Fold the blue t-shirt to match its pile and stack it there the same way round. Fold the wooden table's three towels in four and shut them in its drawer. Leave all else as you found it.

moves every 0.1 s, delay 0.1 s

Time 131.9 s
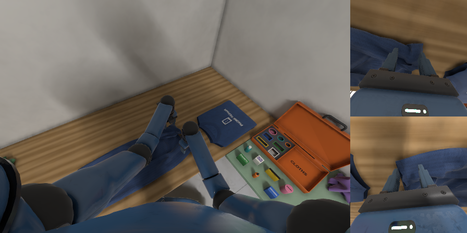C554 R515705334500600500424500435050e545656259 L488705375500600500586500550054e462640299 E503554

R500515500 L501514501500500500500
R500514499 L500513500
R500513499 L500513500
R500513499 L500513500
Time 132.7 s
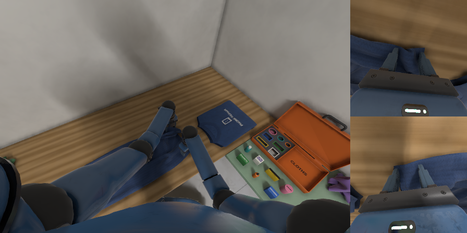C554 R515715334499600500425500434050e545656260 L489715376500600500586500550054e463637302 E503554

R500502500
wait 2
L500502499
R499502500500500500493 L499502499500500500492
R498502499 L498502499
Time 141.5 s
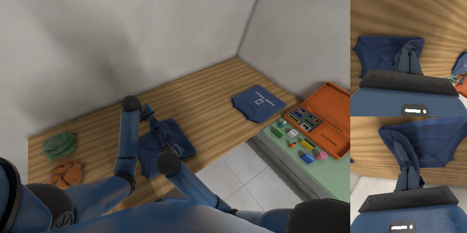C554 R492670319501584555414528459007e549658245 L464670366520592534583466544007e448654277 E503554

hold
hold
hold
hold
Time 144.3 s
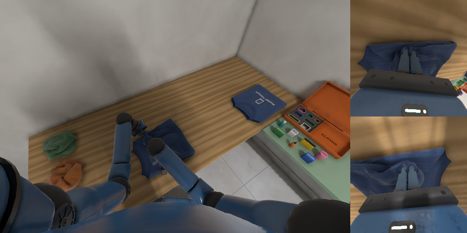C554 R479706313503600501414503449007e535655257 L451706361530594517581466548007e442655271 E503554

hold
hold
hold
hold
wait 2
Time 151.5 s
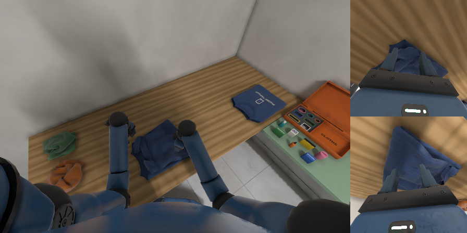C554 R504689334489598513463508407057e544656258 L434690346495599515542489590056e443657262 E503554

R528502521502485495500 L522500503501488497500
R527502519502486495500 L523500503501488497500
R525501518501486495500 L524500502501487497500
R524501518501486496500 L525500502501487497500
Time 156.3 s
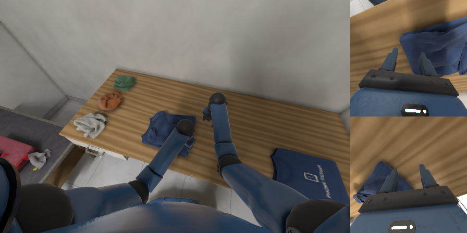C554 R552693373503600509571505430057e550645288 L512693333506599508429498570056e459654270 E503554

B498447566
B497449564
B497452560
B497456556
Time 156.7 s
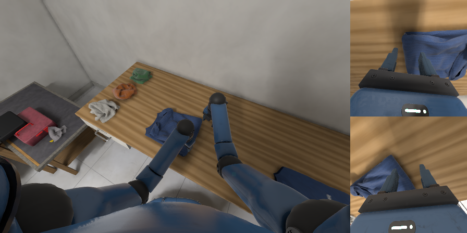C554 R551693373502600509571505430057e550645288 L512693333506600508429498570056e459654269 E503554

B498459551
B498463546
B498466542
B498471536
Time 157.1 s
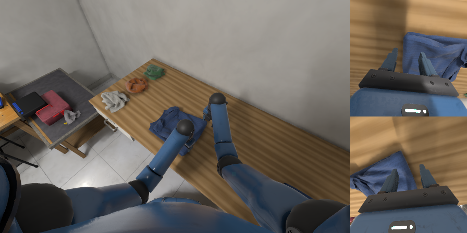C554 R551693373502600509571505430057e550645288 L512693333506600508429498570056e459654269 E503554

B498476530
B498481525
B498485519
B499490513
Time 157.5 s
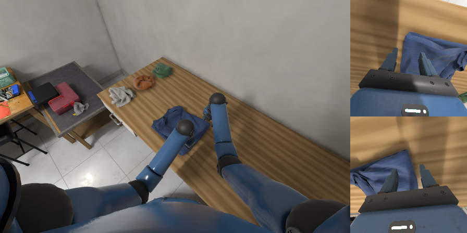C554 R551693373502600509571505430057e550645288 L512693333505600508429498570056e460654268 E503554

B499495506
hold
hold
R499500500
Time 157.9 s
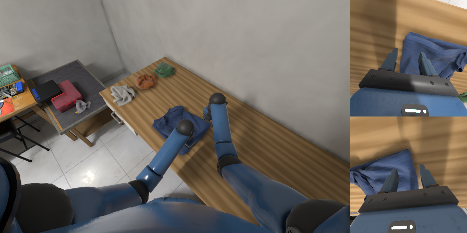C554 R551693373502600509571505430057e551645288 L512693333506600508429498570056e460654268 E503554

R500502502499501500500 L500502501499500501500
R500505504497503501497 L501506502498500502497
R500510506496504502500 L501510503496501502500
R500513507495505502500 L501513504495501503496
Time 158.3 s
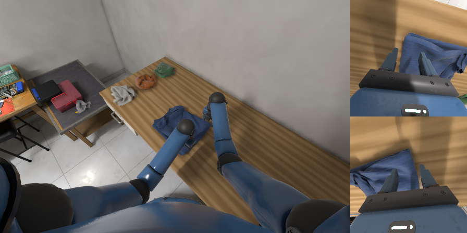C554 R551695375501600505568503427057e551643292 L512695334503600505429499570056e462654270 E503554

R499514507496505501500 L501514503496501503500
R499514505497504500500 L500515502497501502500
R499515502 L500515501
R500515501 L500515500
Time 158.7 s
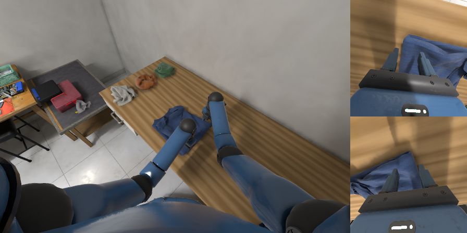C554 R551701377501600500564499423054e551639296 L513701335500600500430500571052e464652272 E503554

R500515500 L500515499
R500515499 L500516499
R500516499 L500516500
R500516500 L500516500
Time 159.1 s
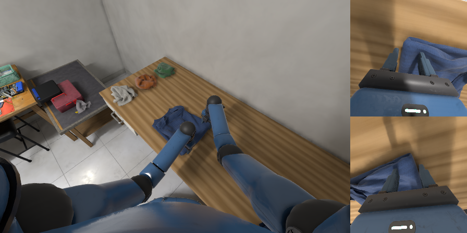C554 R551708377501600500564500423054e551639298 L513708335500600500430500571052e463653272 E503554

R500513500 L500513500
R500509500 L500509500
R500504500
hold
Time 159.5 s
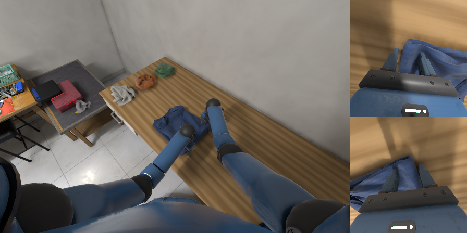C554 R551713377501600500564500423054e551638299 L513714335500600500430500571052e463653272 E503554

hold
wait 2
R501500499500500500489 L501500499500500500491
R502500498500500500481 L502500498500500500483
R502500497 L503500497
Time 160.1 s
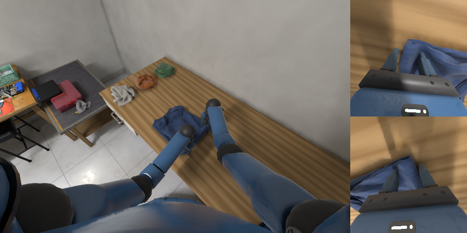C554 R551713377501600500564500423054e551638298 L513713335500600500430500571052e463653272 E503554

R503500497499500500472 L503500497500500500474
R503500497 L503500497
R503500497500500500490 L503500497500500500490
R503501497500500500490 L503500497
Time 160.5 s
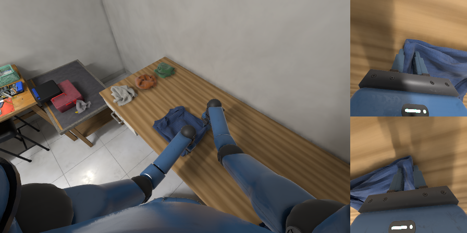C554 R553713376501600500564499423026e552639298 L514713334500600500430500571026e464653272 E503554

R503501497500500500490 L502500497499500500492
R503500497500500500493 L502500497
R503500497500500500492 L503500497500500500494
R503500497500500500494 L503501497500500500494
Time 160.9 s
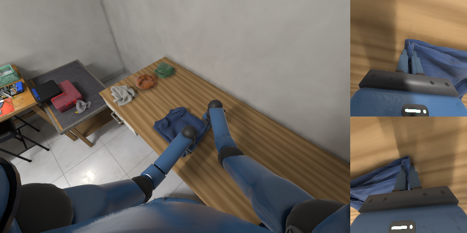C554 R554713375500600500564500423012e552640296 L515713333500600500430500571011e464653271 E503554

R502501497500500500495 L502501498
L502500499
L501500499
R501500500
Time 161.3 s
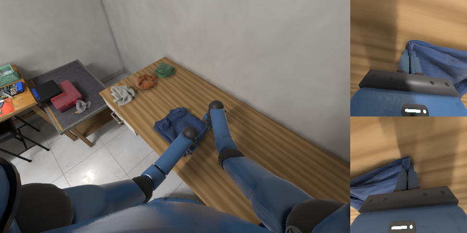C554 R554713374500600500564500424007e553641295 L516713332500600500430500571007e464653271 E503554

hold
hold
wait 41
R499495501501498501500 L500495501502499501500
R498488502503496502500 L499488502503498502500
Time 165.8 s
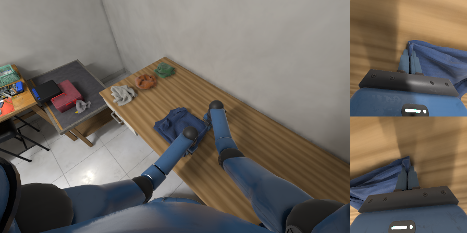C554 R555713374500600500565500424007e553641295 L516713332500600500430500571007e464653271 E503554

R497481502505494503500 L497480503505497503500
R496475503507493503500 L496475504507497503500
R494471504508494504500 L495472504508498504500
R493469504509495504500 L494470505509498505500
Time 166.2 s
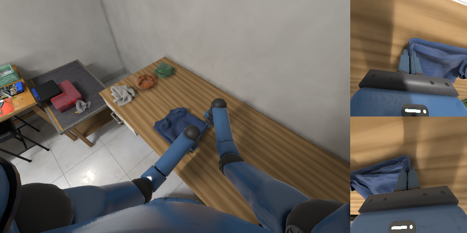C554 R553704375495599509571510430007e553644290 L515704333495599509427490568007e464653269 E503554

R493469504509498504500 L494469506509499504500
R493470505509500504500 L493469506509500504500
R492469505510500504500 L491469505510501505500
R491469504510501504500 L490469505510501504500
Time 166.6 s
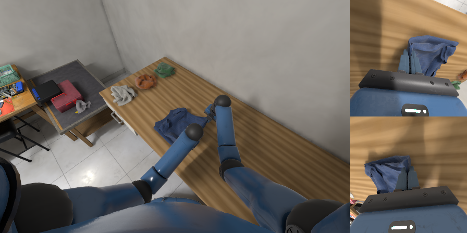C554 R550690377489597523572523435007e553647285 L512690336489597523428477565007e464654268 E503554

R491469504510501504500 L490469505510501504500
R491469505511501504500 L490470505511501504500
R491470504511501504500 L490470506511502504500
R492470504510502504500 L489469506510502504500
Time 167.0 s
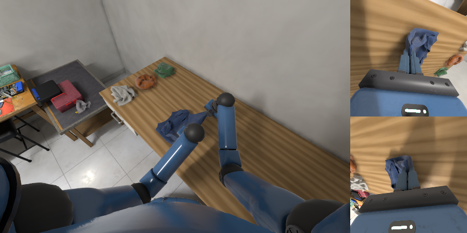C554 R546677379485591538569537438007e553649281 L507677338484591538430463561007e463654265 E503554

R492470503510502504500 L488470506510502505500
R492470503510502504500 L488470506510502505500
R492469503510502505500 L489469506510502504500
R492469503510503505500 L489469507510502504500
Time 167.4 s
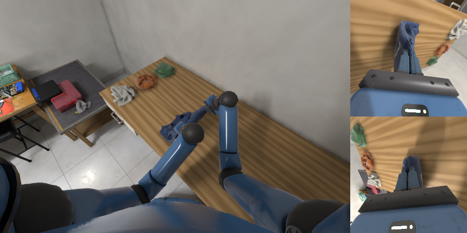C554 R542663380481584552565550443007e552650279 L502663341481583552435450557007e463655264 E503554

R493470502510503505500 L488470507510503505500
R493471502510503505500 L488470507510503506500
R493472501509503505500 L488472507509503506500
R493474501508503505500 L489474506508503505500
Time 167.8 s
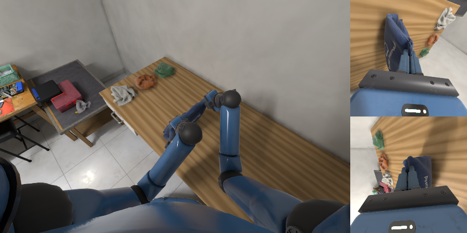C554 R539650381478573564558563448007e552651277 L497650344477573564442437552007e462655264 E503554

R495479501507503504500 L490479505507502504500
R496485501505502503500 L493485504506502503500
R498492500503501502500 L496492502
L499497500
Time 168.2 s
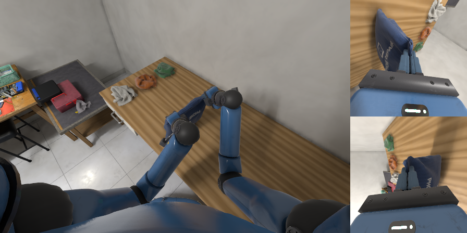C554 R537642382476566571553570452007e551651276 L493642346476566571447430548007e462655263 E503554

hold
hold
hold
R500499500
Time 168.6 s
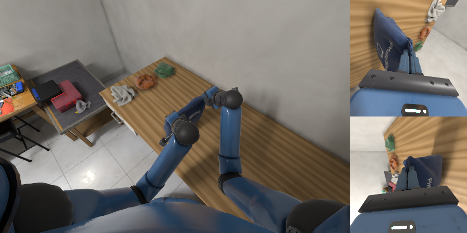C554 R537642382476566571553570452007e551651276 L493642346476566571447430547007e462655263 E503554

R500495500e500496500 L500496499e500496500
R500488500e500489499 L500488500e500489500
R500481500e500482499 L500481500e500482500
R500476499e500479501 L500476499e501479501
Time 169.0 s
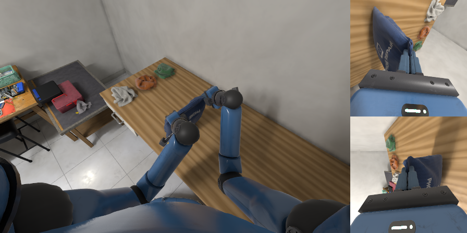C554 R537642382476566571553570452007e551652276 L493642346476566571447430547007e462656263 E503554

R500474499e500479502 L500474499e502479502
R500476500e500479502 L500476499e502479501
R500479500e500480500 L499479500e500480500
R500480500e500480499 L499479500e500480500
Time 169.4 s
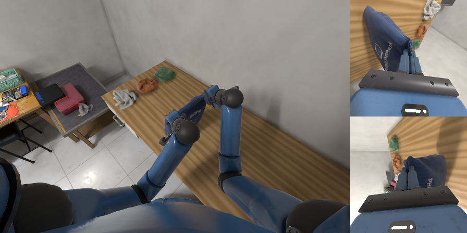C554 R537640382476566571553570452007e551652277 L493640346476566571447430547007e463656264 E503554

R500480500e500480499 L500480500e500480500
R500481499e500480499 L500481499e499480499
R500480499e500480499 L500480499e499480499
R500482499e500481497 L500482499e498480498
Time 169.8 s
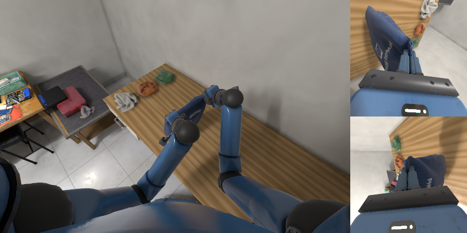C554 R537640381476566571553570452007e551652277 L493640346476566571447430548007e463656264 E503554

R500488500e500485496 L500489500e497484497
L500496500
hold
hold
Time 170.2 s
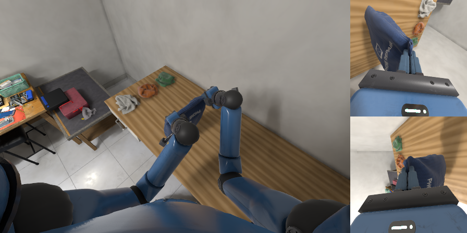C554 R537642382476566571553570452007e551651276 L493642346476566571447430547007e462655264 E503554

hold
hold
hold
hold
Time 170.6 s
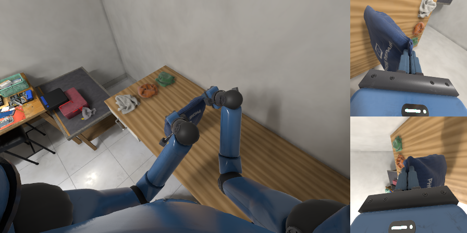C554 R537642382476566571553570452007e551651276 L493642346476566571447430548007e462655263 E503554

hold
hold
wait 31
R499499497500503501500 L496499501500502501500
R498499493499506502500 L491499503499505502500
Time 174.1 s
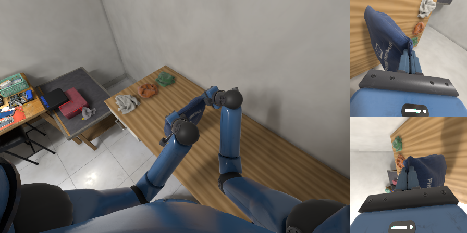C554 R537642382476566571553570452007e551651276 L493642346476566571447430547007e462655263 E503554

R497500490498508503500 L486499505498508503500
R496500488498510504500 L482499507498510504500
R494499486498511504500 L480499508498512504500
R494499484498512505500 L480499509498513505500
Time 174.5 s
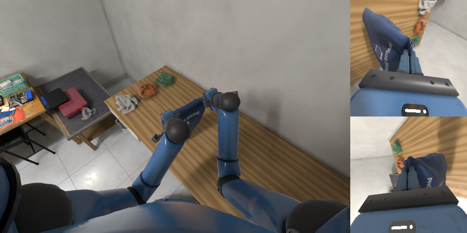C554 R536642378482567572544571445007e550652273 L488642349482567572456429555007e458656263 E503554

R493499484498513505500 L482499511498513505500
R493499484498514505500 L483499511498513505500
R492500483498513505500 L483499511499513506500
R491500483498513506500 L483500511499513506500
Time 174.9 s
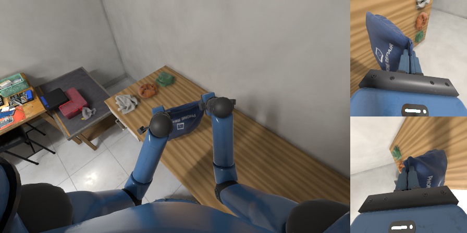C554 R533641371491568573527572436007e547654269 L480642353491569572473429565007e454656262 E503554

R490499483499513506500 L484499512499512506500
R490500482499513506500 L485499512499512506500
R489500483499513506500 L487499512500513505500
R487499484500513505500 L488499512500513505500
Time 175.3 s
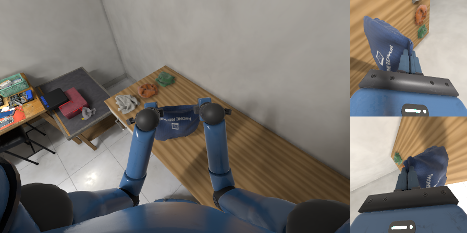C554 R529642363500569572507572431007e545655264 L473642359499570572492428569006e451656264 E503554

R486500483500513505500 L488500512500513506500
R485500483501513506500 L489500512501513506500
R485500483501513506500 L490499512502513506500
R484499482501513506500 L490499511502513506500
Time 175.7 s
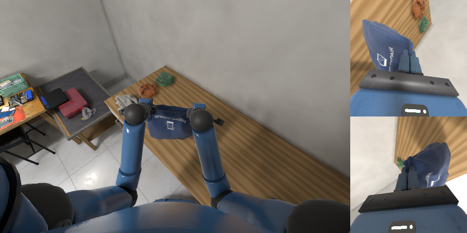C554 R523642356508569572488572432007e543655261 L468642364508570571512428569006e449656266 E503554

R484499482501513506500 L491499511501513505500
R484500483502513505500 L492500511502513505500
R482500484502513505500 L492500511503512505500
R481500484502513505500 L493499510502512505500
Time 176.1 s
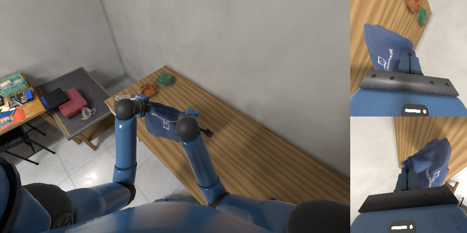C554 R515642348517569571469572438007e539656259 L464642370516569571531428562006e447655270 E503554

R481499486503512505500 L495499509502512505500
R483500488503511504500 L496500508503511504500
R486500490502509503500 L497499507503509503500
R489499492501506503500 L498499505502506502500
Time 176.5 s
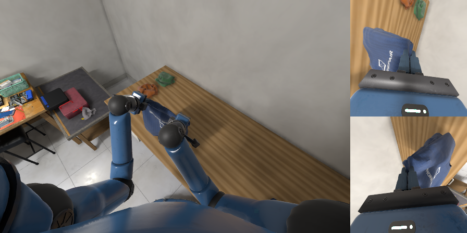C554 R507642342525567570454572448007e535655258 L461642374524568570546429553006e445655273 E503554

R495499496501503502500 L500499502501503502500
R499500499
hold
hold
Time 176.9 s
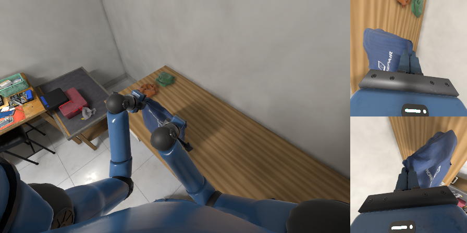C554 R504642340527567569449571452007e533654258 L461642375527567569551429549006e445654274 E503554

hold
hold
L499500499
hold
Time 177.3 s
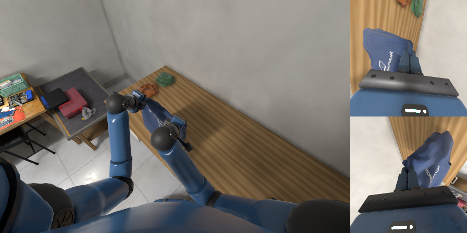C554 R504642340527567569449571451007e533654258 L461641375527567569551429549006e444654274 E503554

hold
L500500500500501500500
hold
hold
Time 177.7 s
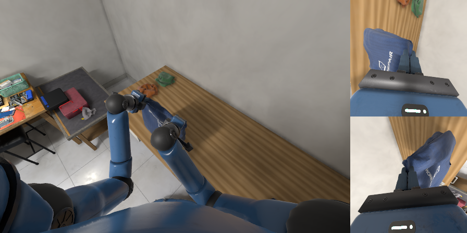C554 R504642340527567569449571451007e533654258 L461642375527567569551429549006e444654274 E503554

L500499499
R500499499
hold
hold
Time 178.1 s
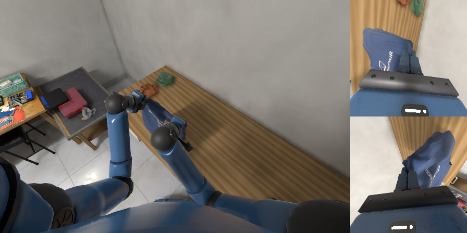C554 R504642340527567569449571451007e533654258 L461642375527567569551429549006e444654274 E503554

hold
hold
hold
hold
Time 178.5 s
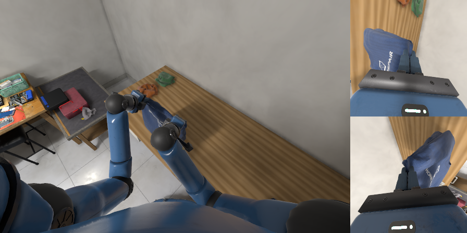C554 R504642340527567569449571451007e533654258 L461642375527567569551429549006e444654274 E503554

hold
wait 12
B500500498
B500502493
B500503487
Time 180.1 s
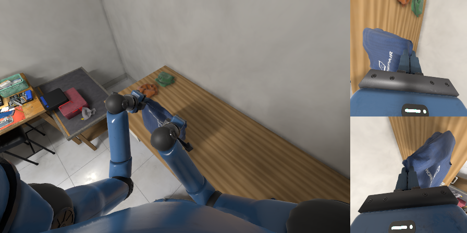C554 R504642340527567569449571451007e533654258 L461642375527567569551429549006e444654274 E503554

B500505480
B500507474
B500508468
B501509462
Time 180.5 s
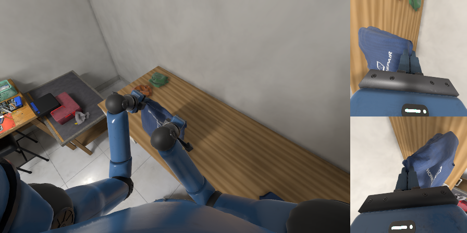C554 R504642340527567569449571451007e533654259 L461642375527567569551429549006e444654273 E503554

B501511457
B501513452
B500514446
R500500500500501500500 B501514441
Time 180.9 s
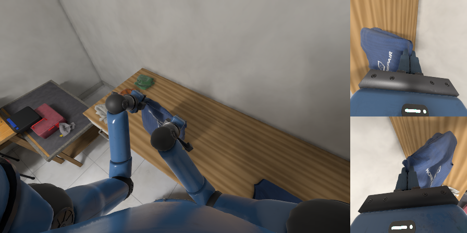C554 R504642340527567569449571451007e533654259 L461642375527567569551429549006e444654272 E503554

B501515437
R500499499 B501517433
B501518429
B501519426
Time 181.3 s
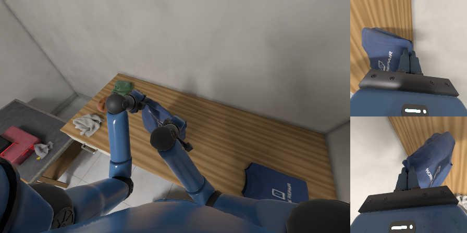C554 R504642340528567569449571452007e533654260 L461642375527567569551429549006e444654272 E503554

B502519424
B502519421
B502520419
B501521417
